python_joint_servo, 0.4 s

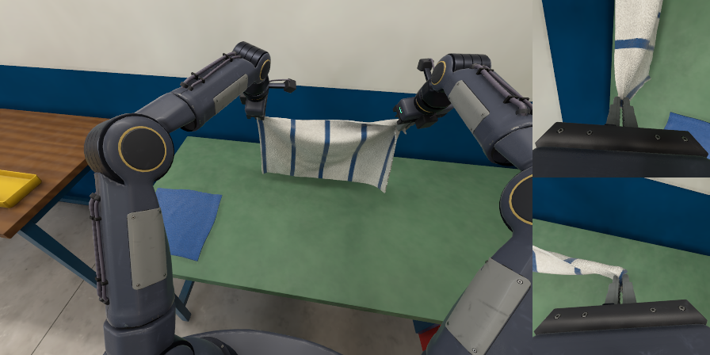R joints -5 34 -3 53 -20 62 -15, 680 -274 1133, 52 0 -85, 25 -96 15, 4. L joints -12 40 12 53 -38 65 -67, 684 136 1127, 52 0 -85, -85 0 -52, 4. Torso joints 485. Base. Camera 54 13 1501, 69 12 -71, 17 -99 0
right.servo_j([-0.085, 0.597, -0.044, 0.922, -0.343, 1.084, -0.261])
right.gripper.move(0.004)
left.servo_j([-0.209, 0.705, 0.204, 0.922, -0.668, 1.142, -1.165])
left.gripper.move(0.004)
torso.move(0.485)
base.move(0.000, 0.000, 0.000)

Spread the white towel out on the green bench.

right.servo_j([-0.070, 0.499, -0.054, 1.254, -0.361, 1.003, -0.206])
right.gripper.move(0.000)
left.servo_j([-0.151, 0.621, 0.198, 1.224, -0.627, 1.075, -1.104])
left.gripper.move(0.006)
